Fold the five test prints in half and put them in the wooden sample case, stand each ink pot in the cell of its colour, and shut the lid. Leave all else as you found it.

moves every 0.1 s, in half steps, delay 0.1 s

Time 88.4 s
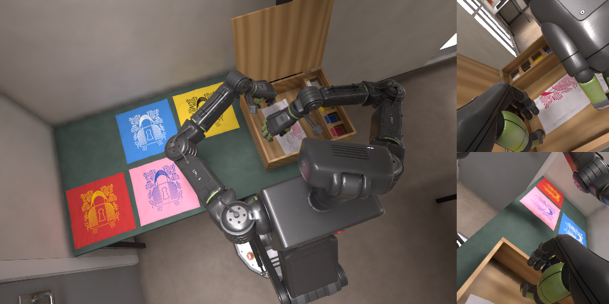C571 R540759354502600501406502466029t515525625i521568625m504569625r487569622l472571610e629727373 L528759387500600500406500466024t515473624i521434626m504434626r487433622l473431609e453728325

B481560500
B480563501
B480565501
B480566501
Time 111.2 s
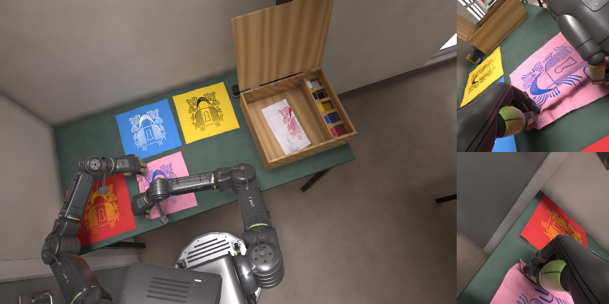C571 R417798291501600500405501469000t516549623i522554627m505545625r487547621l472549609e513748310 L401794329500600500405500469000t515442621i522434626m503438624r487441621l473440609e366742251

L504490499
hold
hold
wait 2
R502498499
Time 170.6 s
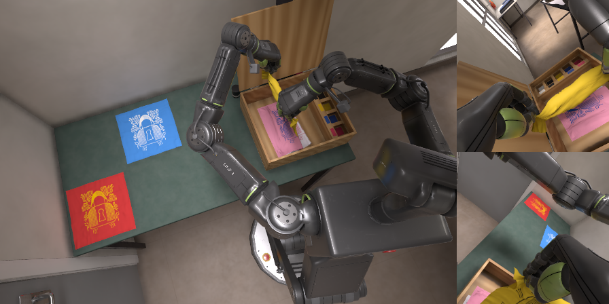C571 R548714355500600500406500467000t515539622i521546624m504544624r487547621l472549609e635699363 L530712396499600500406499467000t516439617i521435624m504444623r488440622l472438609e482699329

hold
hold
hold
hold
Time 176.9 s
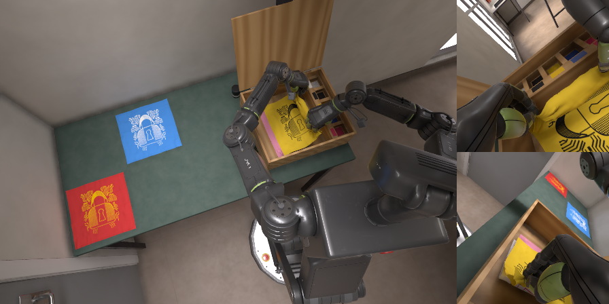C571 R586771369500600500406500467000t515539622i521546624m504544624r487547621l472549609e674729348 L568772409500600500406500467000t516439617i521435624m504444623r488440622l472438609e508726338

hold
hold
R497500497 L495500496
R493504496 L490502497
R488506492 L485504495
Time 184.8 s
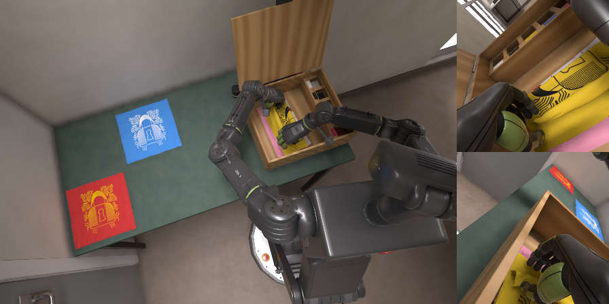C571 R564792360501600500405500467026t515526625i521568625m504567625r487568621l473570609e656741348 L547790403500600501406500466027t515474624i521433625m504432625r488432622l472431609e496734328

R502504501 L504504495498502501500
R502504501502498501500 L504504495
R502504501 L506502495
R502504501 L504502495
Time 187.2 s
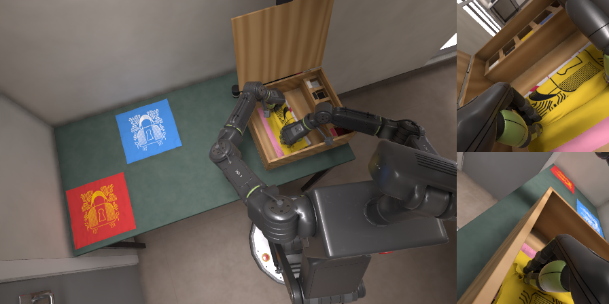C571 R564794361500600501406501467000t514539626i522551626m503550626r487549622l472552609e656741347 L548792402499600499406499467000t515463625i521450625m504449626r488451622l472451610e497735328

Rt505541479i497480490m501489493 Lt500494500
Rt505539480 Lt500496499i500501500m500501499
Rt505526485i495487493m502491495 Lt502484494i499508497m500505497
Rt506521488i497486493 Lt503471487i498516493m501509495
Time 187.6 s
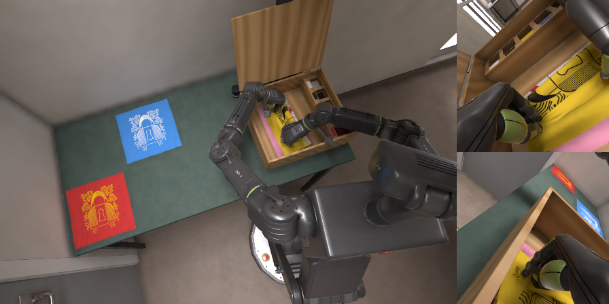C571 R564794361500600501406501467000t513558620i522545624m503546623r487547622l472549609e656741347 L548792402499600499406499467000t515463626i521449626m504451626r488453622l472451610e497735328

Ri497485493 Lt505462480i497521490m501512494
hold
hold
Ri497482491
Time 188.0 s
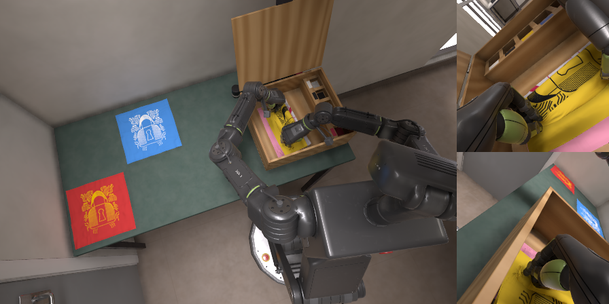C571 R564794361500600501406501467000t513558620i522548625m503546624r487547622l472548609e656741347 L548792402499600499406499467000t516461625i522450626m506452626r488453622l472451610e497735328

hold
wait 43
R502496499 L501496498
R502492499 L501492498
R504488499 L502486499
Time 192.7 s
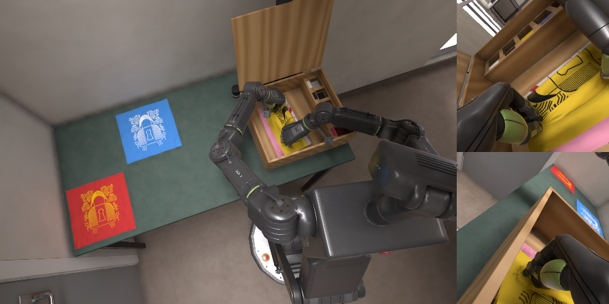C571 R564793361500600501406501467000t513558620i522547624m503546624r487547622l472548609e656741347 L548792402499600499406499467000t516461625i522450626m506452626r488453622l472451610e497735328

R504484499 L502484499
R502482499e502488509 L502482499
R502480499498500499500 L502480501
R502478499 L502478501
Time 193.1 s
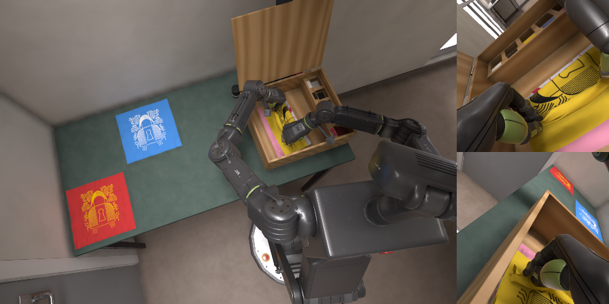C571 R565790361500600501406501467000t513558620i522547624m503546624r487547622l472548609e657739349 L548789402499600499406499467000t516461625i522450626m506452626r488453622l472451610e496733328

R502478499 L502478499
R502478499 L503478497
R502480499 L501478498
R502482499 L501480498
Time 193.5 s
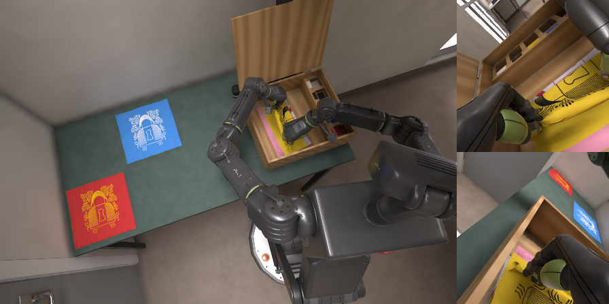C571 R565786361500600500406500467000t513558620i522547624m503546624r487547622l472548609e657738350 L548784402499600499406499467000t516461625i522450626m506452626r488453622l472451610e495732328

R501484498t502486505i500503500m501504501r500502500l500501500 L502482499
R501486498t502484506i500504500m501504502r500504500l501504500 L502486499
R501490498t501485506i500503499 L502490499
R502494499t500491504i500500499m501502501
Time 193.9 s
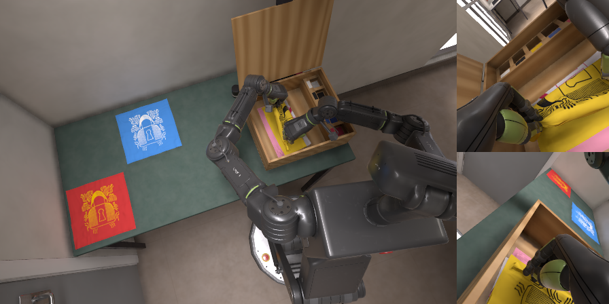C571 R565783361500600500406500467000t514557620i522548624m503547624r487548622l472550609e657737350 L548781402499600499406499467000t516461625i522450626m506452626r488453622l472451610e495731329

Rt499486505i501503501m500503501
Rt498485504
Ri501502502
Rt497485503i502502501
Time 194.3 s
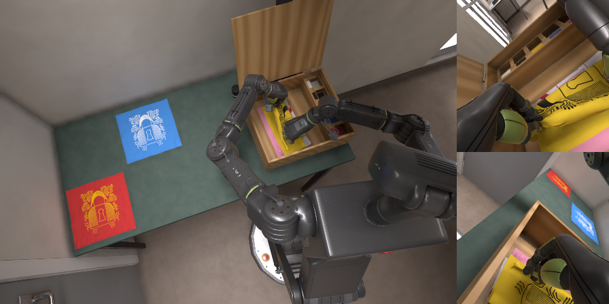C571 R565782361500600500406500467000t514557621i523549624m503548625r487550622l473552609e657737350 L548781402499600499406499467000t516461625i522450626m506452626r488453622l472451610e495731329

Rt497488502i502501501m500501501
hold
Rt496491503i502502502
Rt496491503m499503502r500501500l500501500
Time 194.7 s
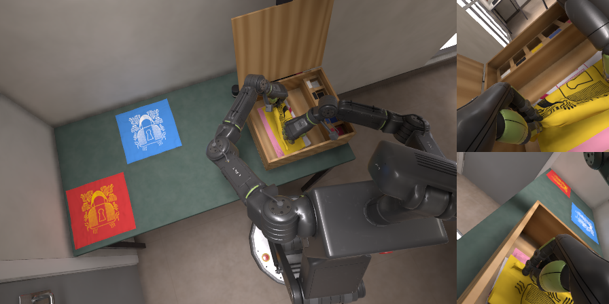C571 R565783361500600500406500467000t515555619i524547624m504547624r487550622l473552609e657737350 L548781402499600499406499467000t516461625i522450626m506452626r488453622l472451610e495731329

R499498498t495486503i503506502m498508502r500505500l499505501
R494498498t495476504i502515503m498512503r500513501l499508501
R492500498t495471504i503521503m498523504r500518501l500516500
R490502499t495472503i502518502m499516502r500513500l501511500
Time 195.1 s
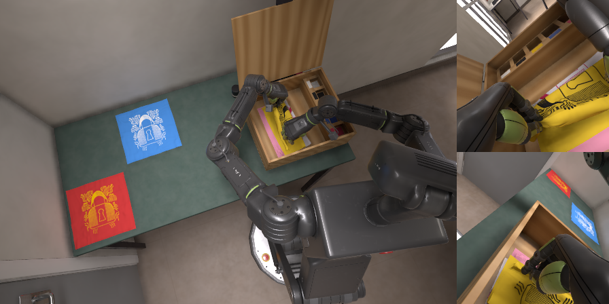C571 R565783361500600500406500467000t514550620i526552626m503550624r487555622l472557610e657737350 L548781402499600499406499467000t516461625i522450626m506452626r488453622l472451610e495731329

R487502500t499486501i500511500m500510500
R487504500t501495500i499505499m500506499r500503499l500505500
R489506501502500501500t503499500i498501498m502504499
R492506500t503500500i498499498
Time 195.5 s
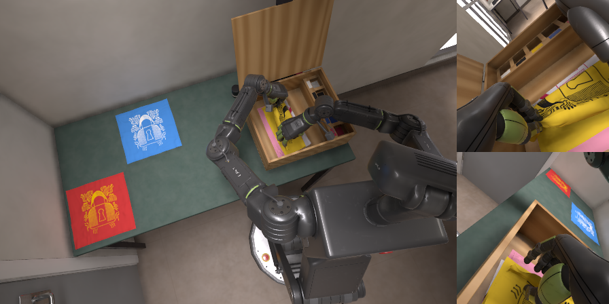C571 R561784362500600500406500467031t510523623i527570627m502569626r487569622l473569610e653737351 L548781402499600499406499467000t516461625i522450626m506452626r488453622l472451610e495731329

R495508503i498499499
R495512503t502500501i498500500
R495512503i497500500
R498512501
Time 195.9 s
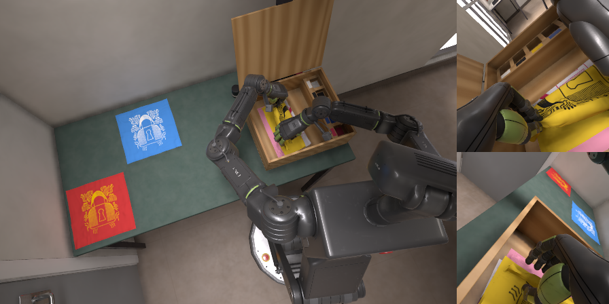C571 R560787363501600500406501467031t513523624i524570626m504570626r487570622l472571610e652738350 L548781402499600499406499467000t516461625i522450626m506452626r488453622l472451610e495731329

R500512500i498500500
R501514498
R501512498t501501501i499500500
R502512499t501501500
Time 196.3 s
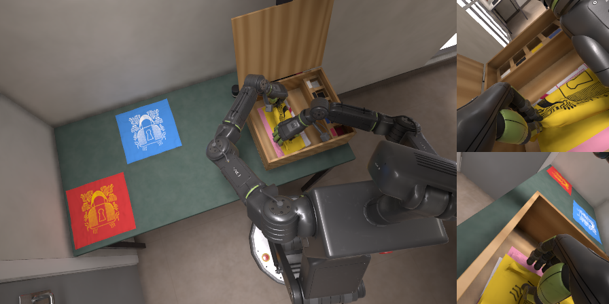C571 R559790363500600500406500467031t514524624i522570626m504570626r487570622l472571610e651739349 L548781402499600499406499467000t516461625i522450626m506452626r488453622l472451610e495731329

R502512499
R501510498
R501506498
R501504498
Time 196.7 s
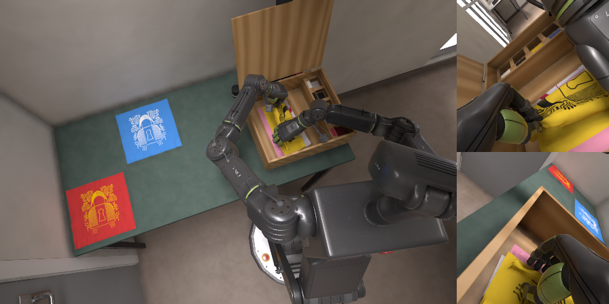C571 R560792363500600500406501467030t515525624i522570626m504570626r487570622l472571610e651740349 L548781402499600499406499467000t516461625i522450626m506452626r488453622l472451610e495731329

hold
hold
hold
Rt500504500i499494499m500494499r500495500l500495500
hold
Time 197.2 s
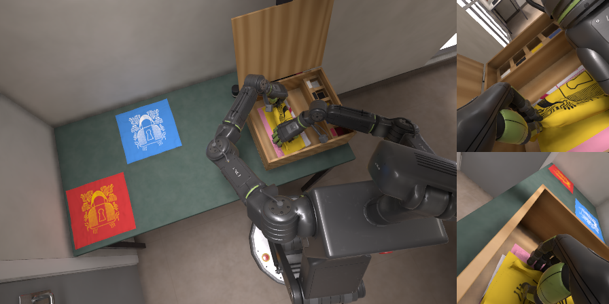C571 R559793363500600500406501467030t515525624i521569626m504570626r487570622l472571610e651741349 L548781402499600499406499467000t516461625i522450626m506452626r488453622l472451610e495731329

Ri500494500m500494500r500495500l500495500
Rt500503500i500496500m500495500r500495500l500494500
Rt500503500i500496500m500495500r500495500l500494500
Rt500503500i500495500m500495500r500495500l500494499
